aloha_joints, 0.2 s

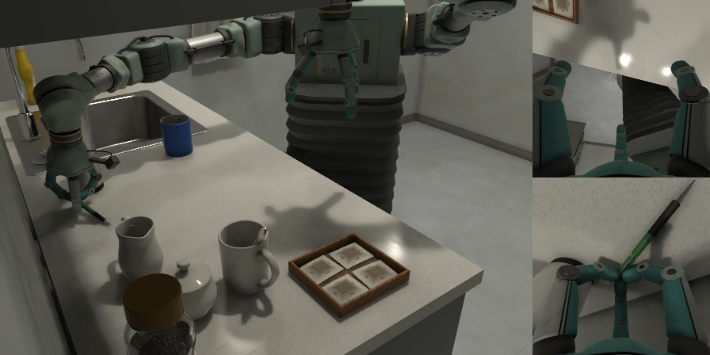R joints 87 45 -88 41 -136 111 164, 586 -538 19, -6 -15 -99, 91 -40 0, 5, tips 0 -12 131, 9 6 129, -8 4 130. L joints 113 11 -87 90 -108 120 -50, 453 -11 228, 0 0 -100, 0 -100 0, 142, tips 0 82 147, 71 -41 147, -71 -41 147. Torso joints 364. Camera 1312 52 505, -86 -20 -47, -21 98 -3
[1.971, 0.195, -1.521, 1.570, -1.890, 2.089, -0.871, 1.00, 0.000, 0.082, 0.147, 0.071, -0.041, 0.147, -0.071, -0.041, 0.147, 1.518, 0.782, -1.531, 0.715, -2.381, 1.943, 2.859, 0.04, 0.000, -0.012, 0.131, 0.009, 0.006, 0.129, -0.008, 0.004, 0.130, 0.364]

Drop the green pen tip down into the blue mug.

[1.971, 0.195, -1.521, 1.571, -1.890, 2.089, -0.871, 1.00, 0.000, 0.082, 0.147, 0.071, -0.041, 0.147, -0.071, -0.041, 0.147, 1.586, 0.783, -1.564, 0.718, -2.395, 2.009, 2.820, 0.01, 0.000, -0.009, 0.129, 0.008, 0.005, 0.129, -0.006, 0.003, 0.129, 0.364]
